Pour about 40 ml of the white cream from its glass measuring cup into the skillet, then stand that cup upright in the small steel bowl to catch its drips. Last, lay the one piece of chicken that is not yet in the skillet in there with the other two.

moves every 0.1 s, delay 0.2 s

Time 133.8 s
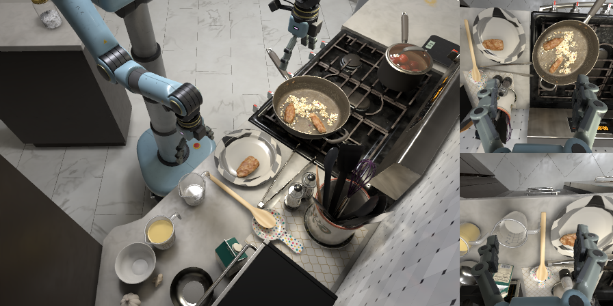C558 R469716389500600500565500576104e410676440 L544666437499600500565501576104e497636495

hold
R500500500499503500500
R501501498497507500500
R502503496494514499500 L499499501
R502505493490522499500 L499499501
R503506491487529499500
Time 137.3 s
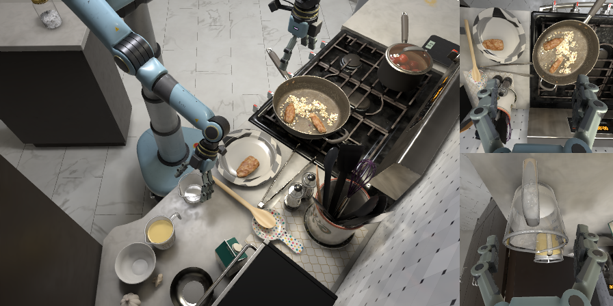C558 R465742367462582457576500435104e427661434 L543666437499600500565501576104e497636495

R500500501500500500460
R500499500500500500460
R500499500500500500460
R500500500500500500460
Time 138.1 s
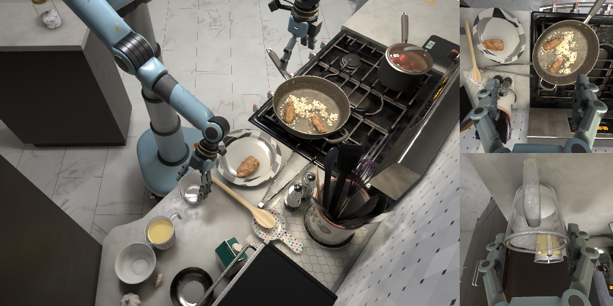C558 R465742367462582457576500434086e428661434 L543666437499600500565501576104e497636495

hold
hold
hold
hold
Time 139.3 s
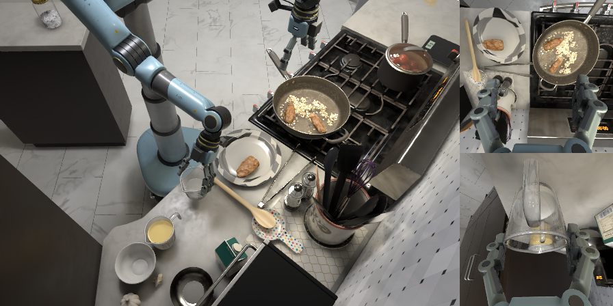C558 R469729367467582454581500442086e424666439 L543666436499600500565500576104e497636495

R545465504500472500500
R545466505500471500500
R543467505500471500500 L501500501496502498500
R541468507500471500500 L503501502492504496500
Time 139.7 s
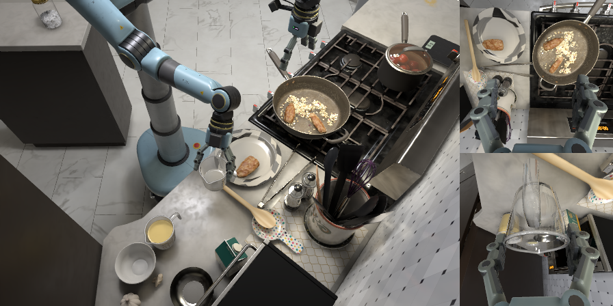C558 R486716369486582445597500476086e427666444 L544666437499600500565500576104e497636495

R538470509500472500500 L506503503485507493500
R537472511499472499500 L508504504479509490500
R535474513499471499500 L509507503475512488500
R533476514500471500500 L508508502473513487487
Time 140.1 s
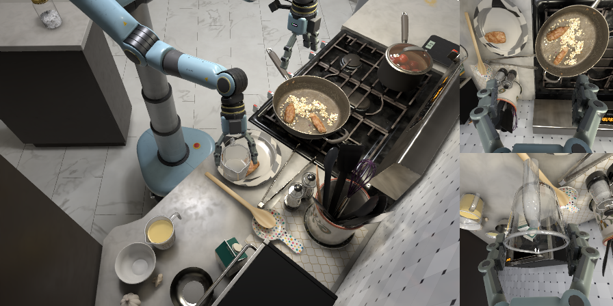C558 R503704371509582444599501516086e431664447 L545667437506599485571507571104e495643498

R531477514500471500500 L505510498471513487500
R530479515500471500500 L503512495471513487500
R528481518500471499500 L499515491471514487500
R526482519500471499500 L495517488471514487500
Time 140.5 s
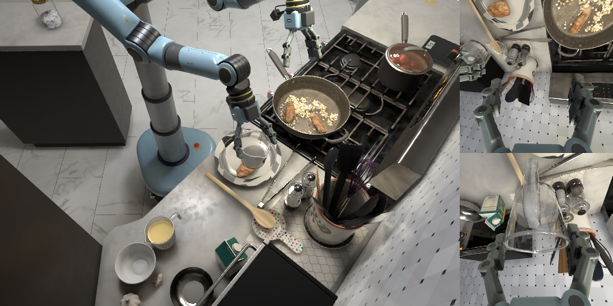C558 R517695377531582452584500554086e433662447 L548670437516583447584517552091e490662511

R524484520500471500500 L491520485471513487500
R522485521500471500500 L488522482471513487500
R521487522500471500500 L484526477470513487500
R519488522500472500500 L481529475471513487500
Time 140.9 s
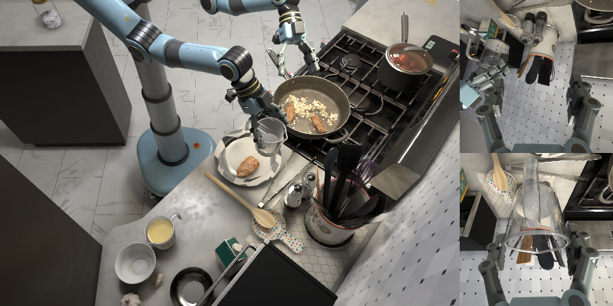C558 R528688384548582468555500583086e435659445 L546677431515552416595516527091e483676526

R518490523501472500500 L481530476473512488500
R516490522501473500500 L484527479477510490500
R512492517500479500500 L489520485483507493500
R507494512500486500500 L493512491490504496500
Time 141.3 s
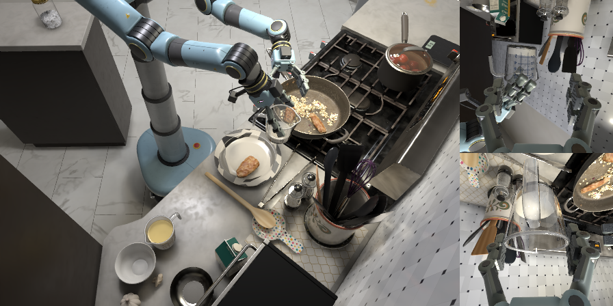C558 R536684394557582490518500598086e438655442 L539688421504514401600505505091e478680532

R502497507 L496505496495502498500
R500497503500498500500 L497501499
hold
hold
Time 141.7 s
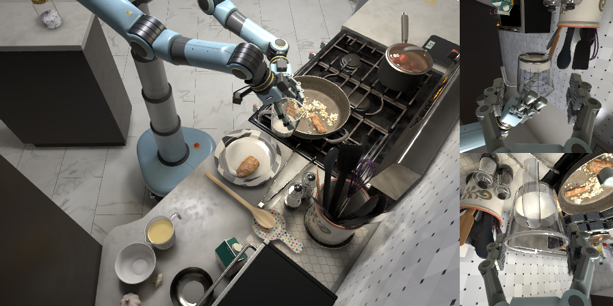C558 R539682398558582499501500600086e440651439 L537693417499500400600500499091e480678529

hold
hold
hold
R498498500 L499499501
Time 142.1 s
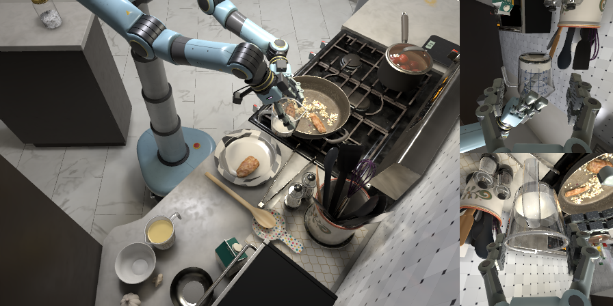C558 R539682398558582499501500600086e440651439 L537693417499500400600500499091e480678529

hold
L499499501
R499498501
hold
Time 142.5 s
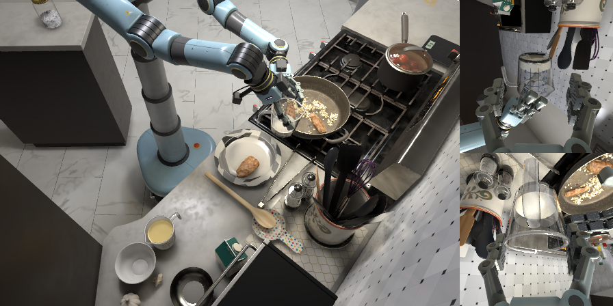C558 R539682398558582499501500600086e440651439 L537693417499500400600500499091e480678529

L499499497
L498498492
L497497483500499500500
L496496473
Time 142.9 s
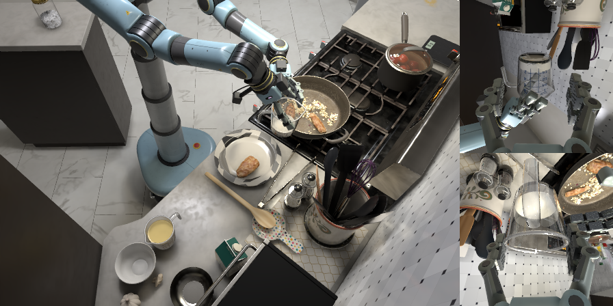C558 R539682398558582499501500600086e440651440 L536693417499500400600500499091e480678529

L496496468500499500500
L497497471500499500500
L499498476
L499499479
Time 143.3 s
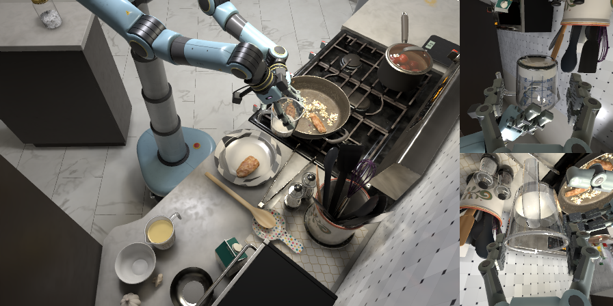C558 R539682398558582499501500600086e440651440 L535691406500499400600500500091e482674521

L500499481
L500500484
L500499489
hold
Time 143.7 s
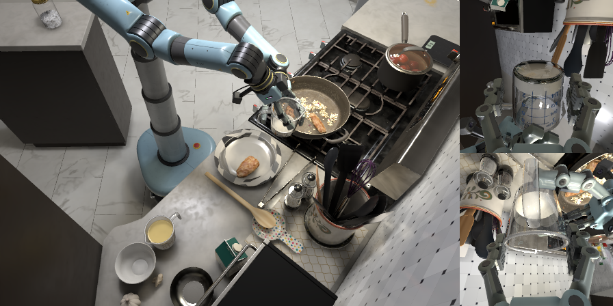C558 R539682398558582499501500600086e440651440 L535691397501499400600500501091e486666513

hold
hold
L499500501500500500460
L499500500500500500460
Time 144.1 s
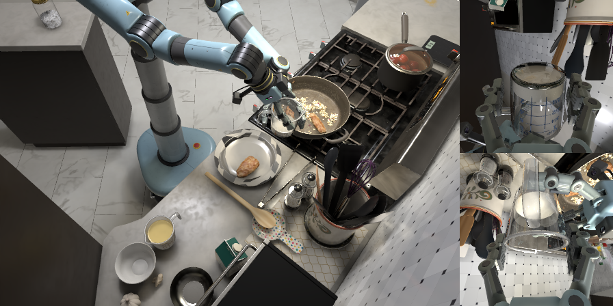C558 R539682398558582499501500600086e440651440 L535691395501500400600500501091e488663510

L499499500500500500460
L499498500500500500460
L498498500500500499490
L498499500500500499490
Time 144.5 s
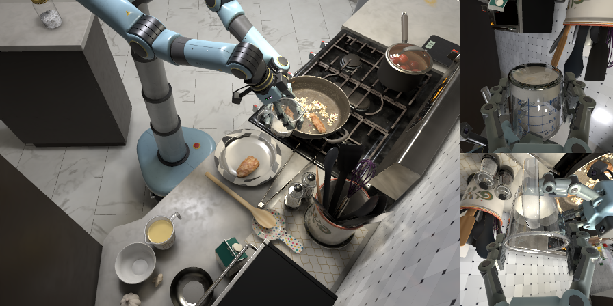C558 R539682397557582499501500600086e440651439 L535691395501500400600500501078e488663510

L498499500500500500490
hold
hold
hold
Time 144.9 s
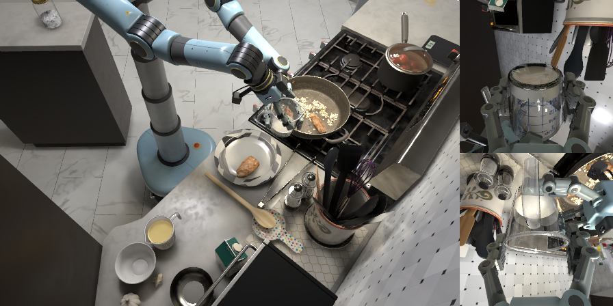C558 R539682397557582499501500600086e440651439 L535691395501500400600501501078e488663511

hold
R500500501500500500517
hold
hold
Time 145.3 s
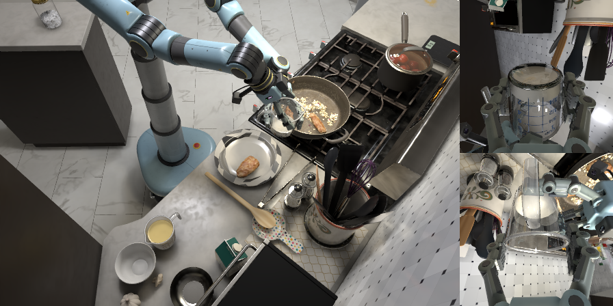C558 R539682397557582499501500600086e440651439 L535691395501500400600501501078e488663511

hold
hold
hold
R498498501
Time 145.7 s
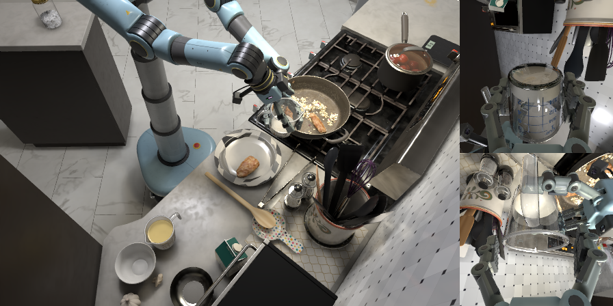C558 R539682398557582499501500600104e440650439 L535692395501500400600500501078e487663511

R496495501
R492489501
R488483501
R485478501 L499498503
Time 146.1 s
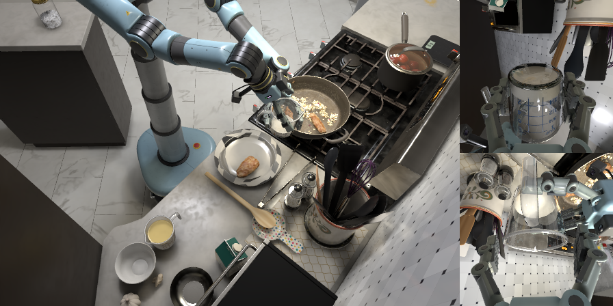C558 R538681398557582499501500600104e440651440 L535691395501500400600500501078e487663511

R484477501 L499499508
R485481501 L499501517
R490486501 L500502526
R494491501502502500500 L503504534499498500500
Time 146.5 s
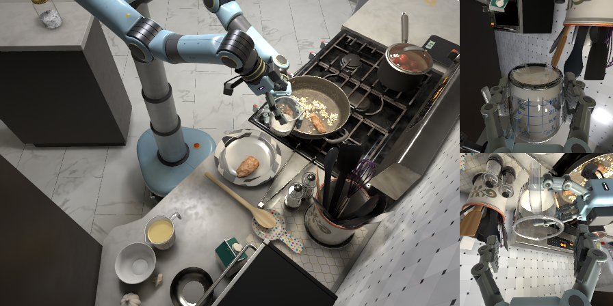C558 R532673398557582499501500600104e438653440 L535691397501500400600500501078e487665512

R498493501504505499500 L507507539499496501500
R500493501509511498500 L512512542500493503500
R501490501514518497500 L517516544500491506500
R501487501518524496500 L521518545499489509500
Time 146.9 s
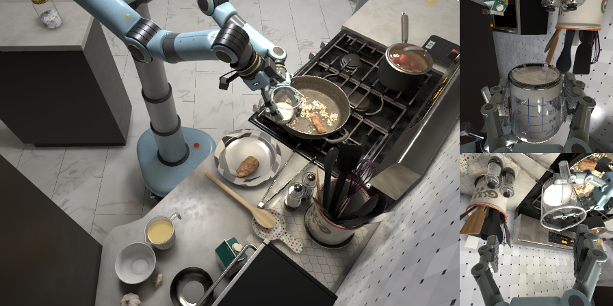C558 R530669398558582500504498600104e437654440 L537694409504500400600501504078e481674522

R501486501520527496500 L522519545499489511500
R501486501522527496500 L521518542499489513500
R501486501522527495500 L519517539499490515500
R500485501523527495500 L517516534498490516500
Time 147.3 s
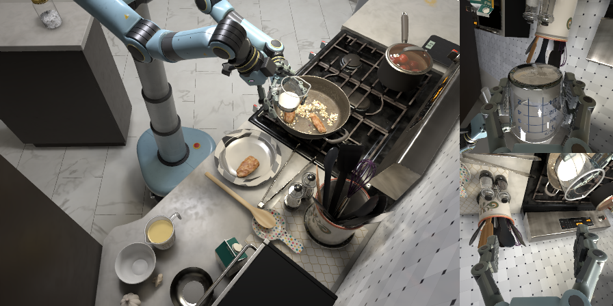C558 R531664398562578500538470588104e437654440 L546702429519502402597514519078e477682535

R500486501523527495500 L515516530498491517500
R500486501524527496500 L511517523497493517500
R500486502524526496500 L507519517497495517500
R500485502525525495500 L503520510497496518500
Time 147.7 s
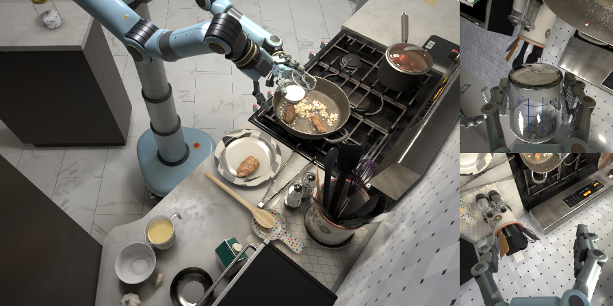C558 R531659398568574500562443554104e437655439 L553709442530506405588537531078e476685545

R500486501525525495500 L500521505497497518500
R499486501525525495500 L498520501497497516500
R499485502526524495500 L498516500498498512500
R499485503526523495500 L499509500499499508500
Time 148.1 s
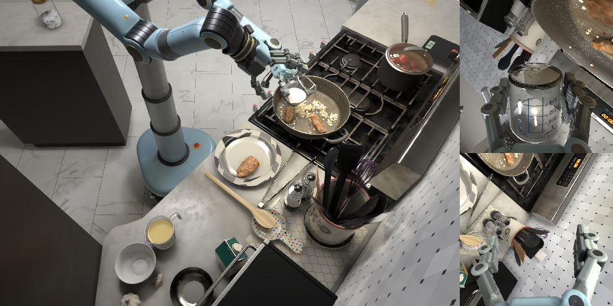C558 R532653399572569499569428506104e436655439 L554718446533510406574559532078e477685547

R499485502527523496500 L499504500
R499486503527523496500 L499500500
R499485502527523495500
R498485503528522495500
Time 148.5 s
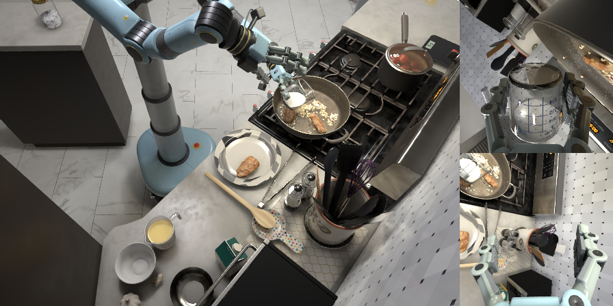C558 R532647399576565500558431457104e436655439 L554722445533512407567566533078e477684546

R498485503528521495500
R498486503529521496500
R498486503529521496500
R498485503528520496500
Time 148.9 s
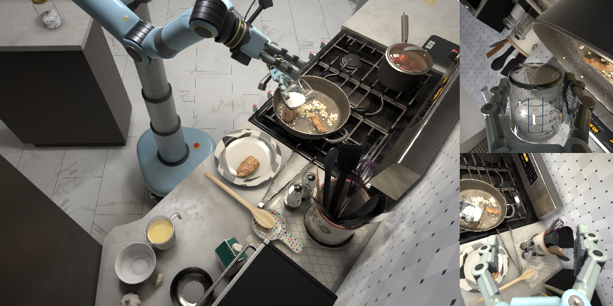C558 R531641400580559500534453419104e436656439 L554722445533512407567566533078e477684546

R498486503527518495500
R498488502523515496500
R498492502516511497500
R499495501509506498500
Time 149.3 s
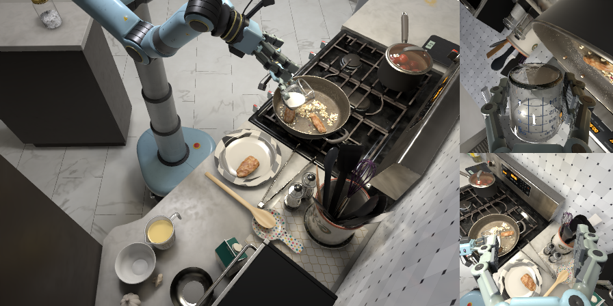C558 R531636401584554500507488401104e436656440 L554722445533512407567566533078e477684546

R499498501
R499499500501500500500
hold
hold
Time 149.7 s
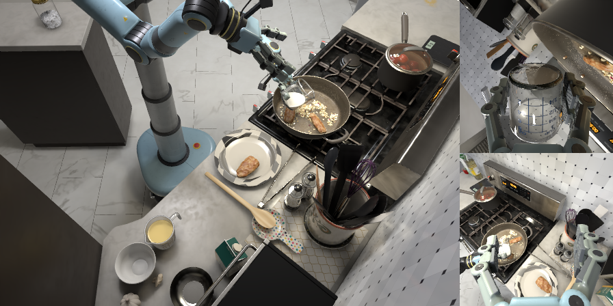C558 R531634402585553500499500400104e435656440 L554722445533512407567566533078e477684546

L500501500498500503500
R499499501 L500503500497499507500
L500505500497498511500
L500505500497498513500
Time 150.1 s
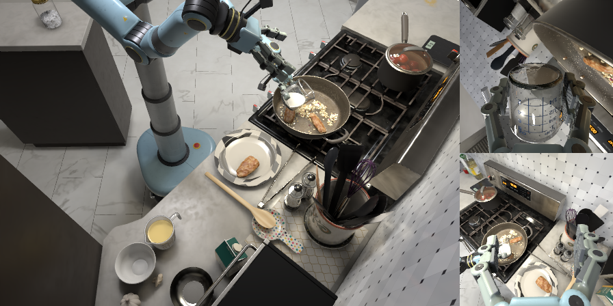C558 R531634401585553500500500400104e435656439 L554723445533512406565569532078e478684545

L500505500497498512500
L500503500497499510500
L500501499498499507500
L500500500498499505500
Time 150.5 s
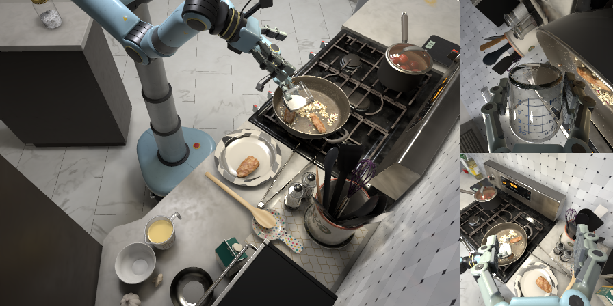C558 R530634402585553500500500400104e435656439 L554725445533514407552580530078e478684544

L500500500498499504500
L500500501498499504500
L501499500499499504500
L500500500499499504500
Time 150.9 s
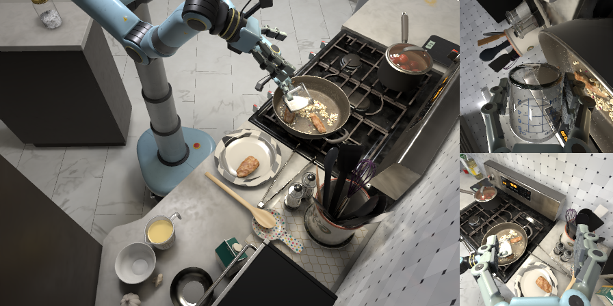C558 R531634402585553500500500400104e435656439 L554726445533514407545585528078e479683544

L500499500498500504500
L500500501498500504500
L501499501498499504500
L500499500498499504500
